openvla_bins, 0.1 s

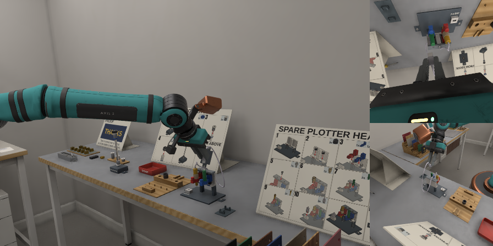R 64 112 1134, 43 67 60, -79 -4 61, 14. Camera 491, -8 -98 -18

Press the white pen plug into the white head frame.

119 127 137 138 132 119 0
